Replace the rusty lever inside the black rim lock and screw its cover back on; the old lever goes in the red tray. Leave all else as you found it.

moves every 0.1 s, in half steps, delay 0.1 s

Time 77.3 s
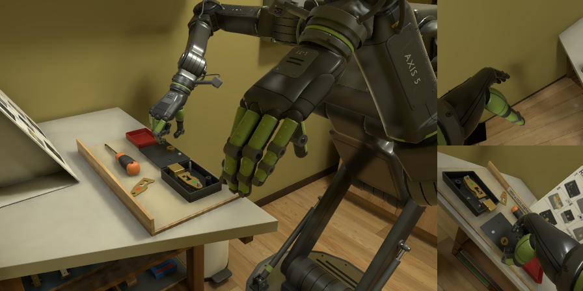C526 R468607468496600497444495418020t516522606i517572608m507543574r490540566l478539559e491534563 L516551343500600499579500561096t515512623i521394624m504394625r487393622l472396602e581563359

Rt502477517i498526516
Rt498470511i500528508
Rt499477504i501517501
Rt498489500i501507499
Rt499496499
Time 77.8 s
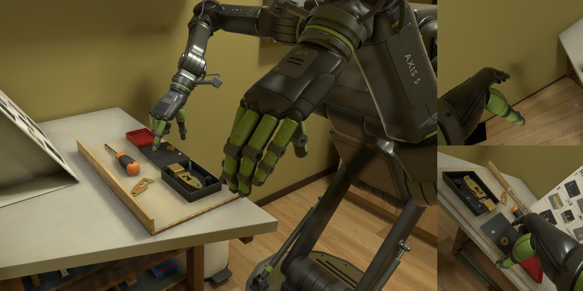C526 R468607468496600497444496418069t516490624i515605624m507543574r490540566l478539559e491534563 L516551343500600499579500561096t515512623i521394624m504394625r487393622l472396602e581563359

hold
R501496499t499509501i500494502
R503496492t500516501i500489502
R509494484500502500500t500516501i500488501
R516492473501506499500t500512500i500489500
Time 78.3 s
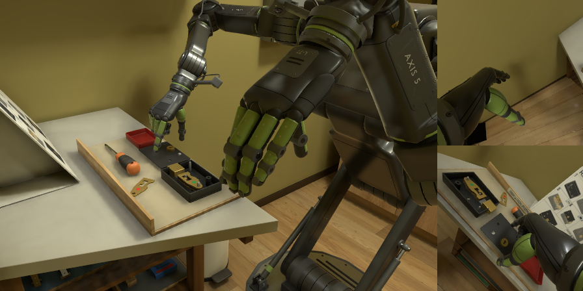C526 R468606467496600497443496418054t515501624i515597626m507543574r490540566l478539559e490534562 L516551344500600499579500561096t515512623i521394624m504394625r487393622l472396602e581563359

R519490461501508499500t500513500i500490500
R521490454501510499500t500515500i500489500
R524488452500510497500i500489500
R525486450499510499500t500503500i500489500
R524488452500510500500t500501500i500495500e470492436
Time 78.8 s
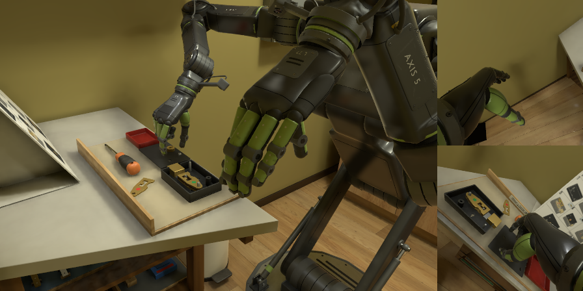C526 R473604456498600498437497423027t515519624i515580626m507543574r490540566l478539559e482534551 L516551343500600499579500561096t515512623i521394624m504394625r487393622l472396602e581563359

R524490452501510499500t500501500i500494500
R524488452501510499500i500496499
R525488450501510499500t501514497i502483496m500500498r500500498l501500499 L503498500
R524488449501510499500t500506499i500494499m499500500r500500499l501500500
R523488450501510499500t499498500i499504501m500500501r500500501
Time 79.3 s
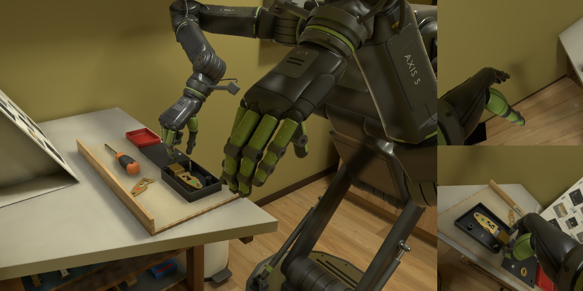C526 R479602442499600499429499429012t516527623i516565624m507543573r490540565l479539559e474532533 L516551343500600499579500561096t515512623i521394624m504394625r487393622l472396602e581563359

R522488453501510499500r500500501l500500501
R524490455500510500500
R524492457500510500500i500501500
R518498463500508500500
R513504472501504499500
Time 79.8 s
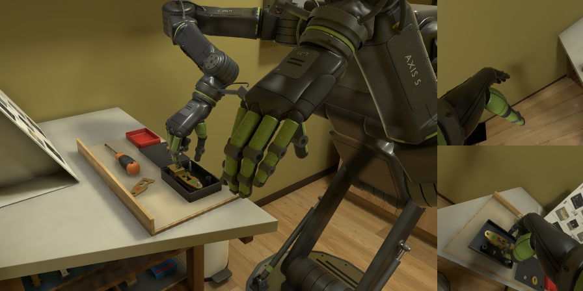C526 R485600429500600500423500436022t515521624i515572625m507543574r490540566l479539560e471532515 L516551343500600499579500561096t515512623i521394624m504394625r487393622l472396602e581563359

R509508486
R506508495499502499500
hold
hold
hold
hold
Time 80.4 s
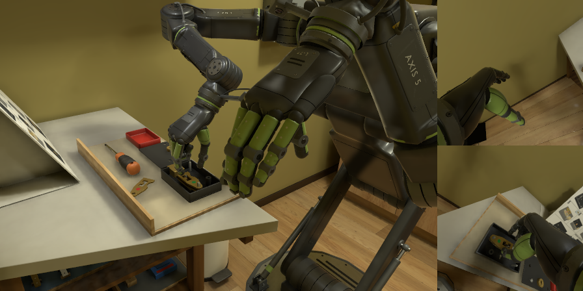C526 R486602426501600500422501438022t515521624i515572625m507543574r490540566l479539560e471533509 L516551343500600499579500561096t515512623i521394624m504394625r487393622l472396602e581563359

hold
R500498503
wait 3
R501510501500500503500
R503522503
R503530503
